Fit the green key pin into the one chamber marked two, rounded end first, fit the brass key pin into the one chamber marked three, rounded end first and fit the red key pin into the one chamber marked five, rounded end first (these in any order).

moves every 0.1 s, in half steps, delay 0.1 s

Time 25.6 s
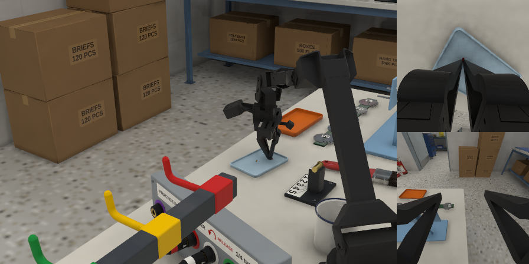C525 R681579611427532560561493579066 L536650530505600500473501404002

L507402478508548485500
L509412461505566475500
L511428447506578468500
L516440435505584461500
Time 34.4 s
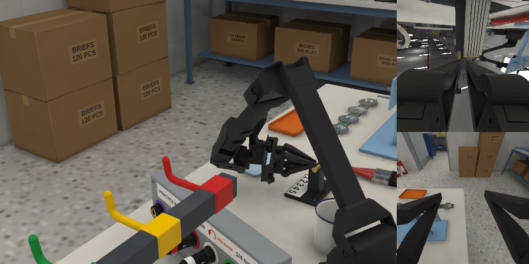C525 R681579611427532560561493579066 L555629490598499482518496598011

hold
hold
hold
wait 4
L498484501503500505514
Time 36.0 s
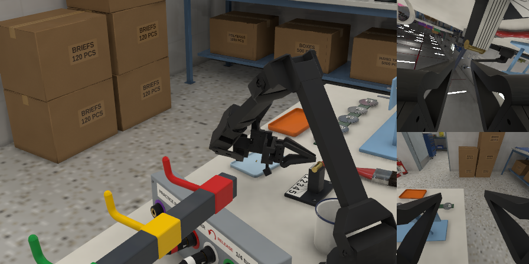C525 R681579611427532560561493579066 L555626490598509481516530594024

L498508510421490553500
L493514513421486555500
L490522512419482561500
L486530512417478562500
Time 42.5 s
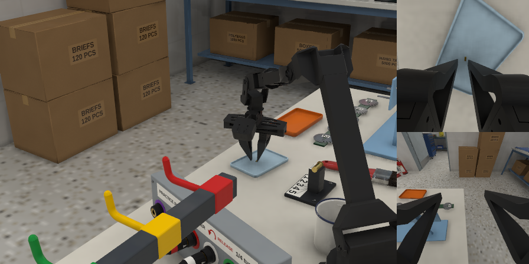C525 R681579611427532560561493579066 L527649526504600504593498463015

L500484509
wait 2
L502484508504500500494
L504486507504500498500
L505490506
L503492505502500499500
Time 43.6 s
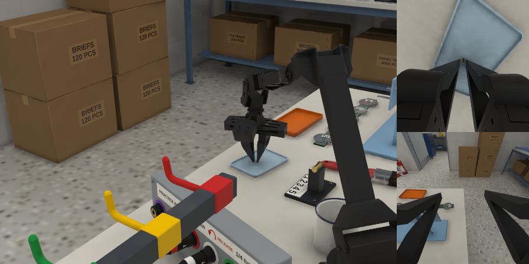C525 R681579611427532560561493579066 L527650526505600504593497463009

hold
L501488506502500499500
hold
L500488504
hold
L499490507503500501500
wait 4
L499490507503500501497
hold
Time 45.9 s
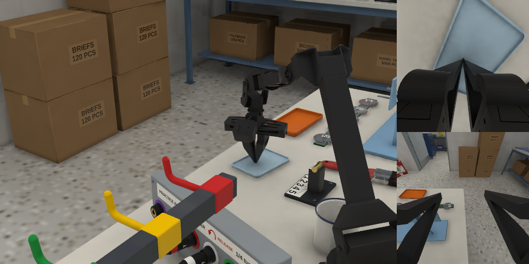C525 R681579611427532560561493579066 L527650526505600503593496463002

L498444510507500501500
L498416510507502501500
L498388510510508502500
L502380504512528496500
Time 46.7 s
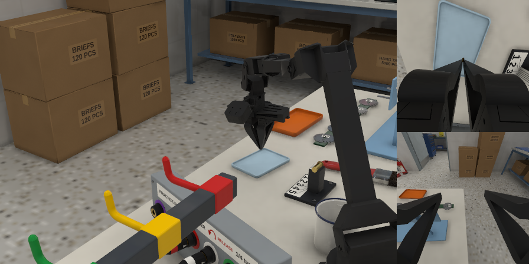C525 R681579611427532560561493579066 L530637522513599498578489438001

L521448466514588475500
L524456460517594468500
L527462457520596465500
L527462457525596462500
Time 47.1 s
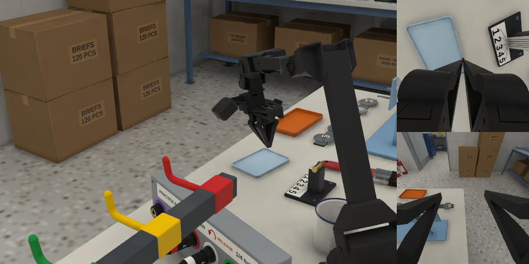C525 R681579611427532560561493579066 L534634516526596492534483408001

L528458458530594462500
L529454460536592461500
L530450462539590459500
L530448462543588457500
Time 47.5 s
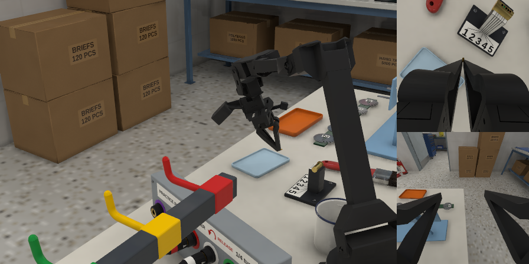C525 R681579611427532560561493579066 L539632509541590486478495403001

L528448463547586457500
L528450463551582455500
L529452465555580453500
L527458465557578450500
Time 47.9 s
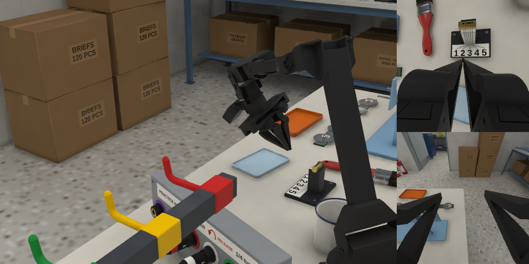C525 R681579611427532560561493579066 L544628503555581482437527428001

L525460466561574448500
L523464467562570447500
L524468469566566445500
L524472469568562444500
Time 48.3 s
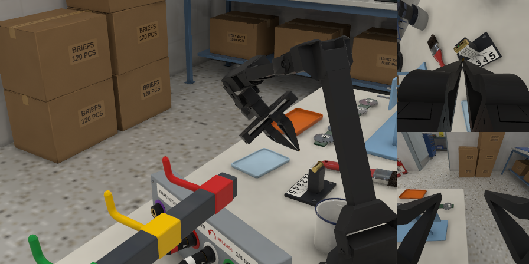C525 R681579611427532560561493579066 L548626497569569479428564473001

L524476472570558440500
L520480474572554439500
L518484475574550439500
L516484476576544438500
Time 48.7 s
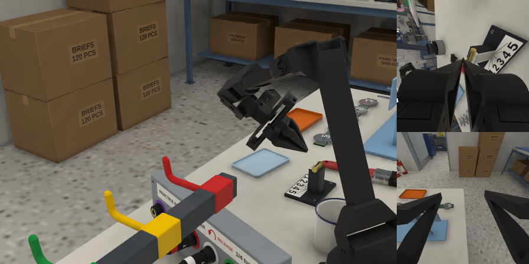C525 R681579611427532560561493579066 L552624493582553476453584526001

L515482476579538436500
L512480480582530437500
L510478484585524437500
L506478486586518439500
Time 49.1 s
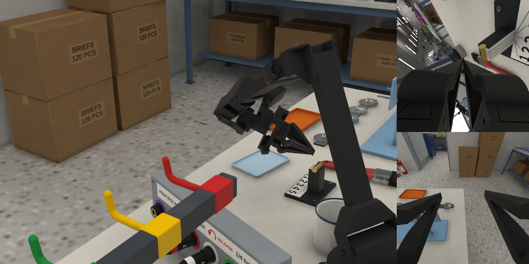C525 R681579611427532560561493579066 L555622489591533476492572569001

L505478488585514442500
L503484492580508446500
L501490497573504450500
L499496503567500456500
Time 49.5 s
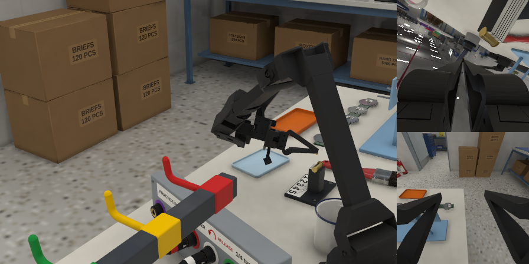C525 R681579611427532560561493579066 L556620488597514479516531594001

L499502507561496461500
L502514512544496472500
L504524516525496482500
L505524518511498492500
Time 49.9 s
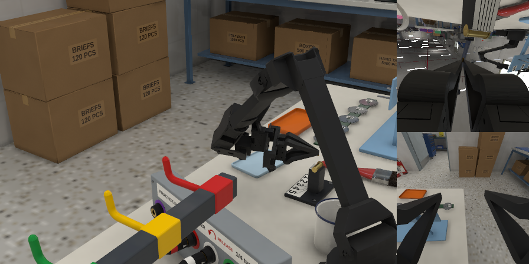C525 R681579611427532560561493579066 L556622489598501482518498598001

L505518518
hold
hold
hold
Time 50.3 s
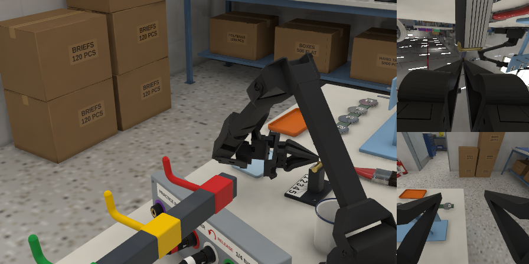C525 R681579611427532560561493579066 L557626490598499482518496598001

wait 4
L500494509
L501496511
L502500512
L503502514
L503500514
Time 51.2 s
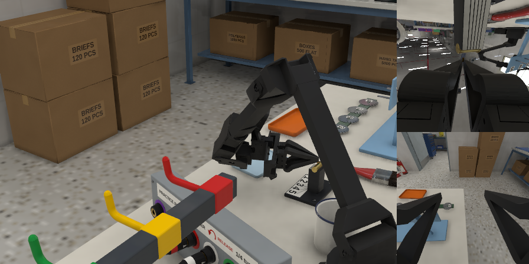C525 R681579611427532560561493579066 L557627490598499483517496598001

L502498512
L501496511
L501496511
L500496509
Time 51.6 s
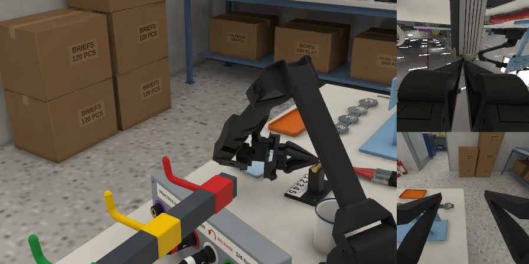C525 R681579611427532560561493579066 L557628491598499482517496598001

L500496509
L501498506
L500500504
L500500504504500500500
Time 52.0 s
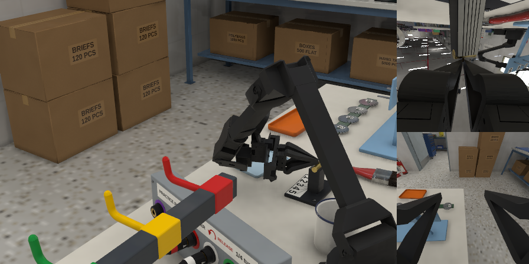C525 R681579611427532560561493579066 L557629492598499483517496598001

L499502503
L499502503503500501500
hold
hold
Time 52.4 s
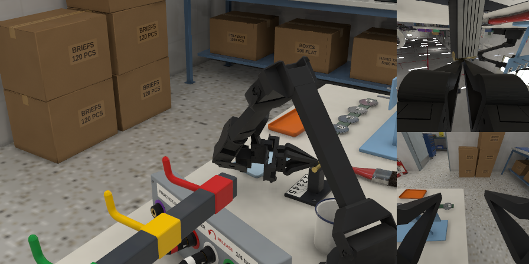C525 R681579611427532560561493579066 L557629492599498483517495598001

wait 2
L499498503503500501510
L499498503503500501508
hold
L500500500
hold
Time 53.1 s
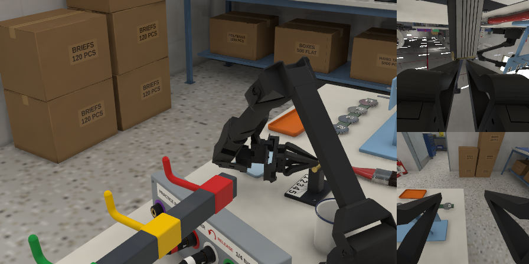C525 R681579611427532560561493579066 L557629492599498483516495599009

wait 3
L501494502
L499486503
L498472501
L495452503503502505531
L479430507507502514500
L461412512511504526500
L447404515516502535500
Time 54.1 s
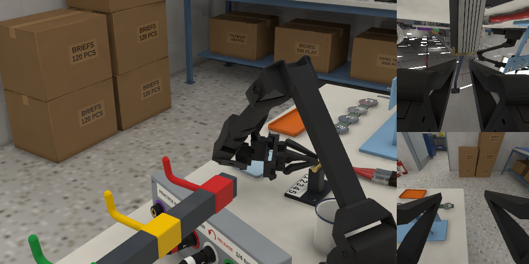C525 R681579611427532560561493579066 L556627492598499483517497598023

L439400512516500539500
L438404510516498539500
L441412508514498540500
L449428506513498534500
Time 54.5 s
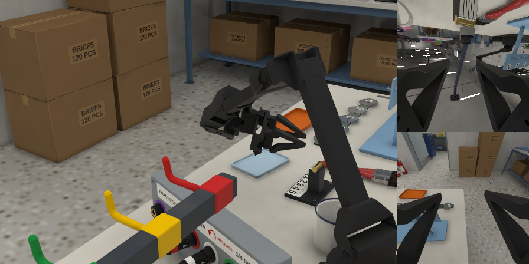C525 R681579611427532560561493579066 L549615493597517482519497598040

L462442504511498526500
L476456501
L487464500508498511500
hold
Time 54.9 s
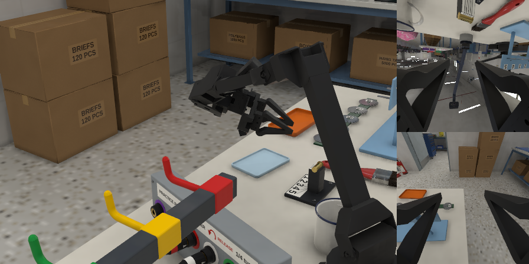C525 R681579611427532560561493579066 L543609494594530483519497598040

hold
hold
hold
hold
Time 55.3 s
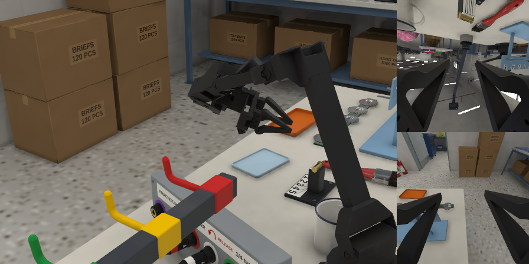C525 R681579611427532560561493579066 L542609494593531483519498598040

hold
hold
hold
hold
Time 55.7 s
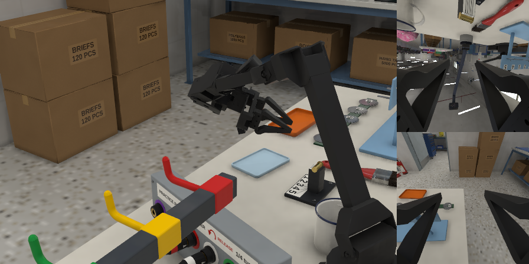C525 R681579611427532560561493579066 L542609494593531483519498598040

hold
hold
hold
hold
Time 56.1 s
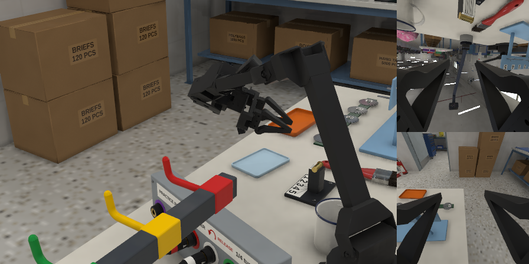C525 R681579611427532560561493579066 L542609494593531483519498598040

done
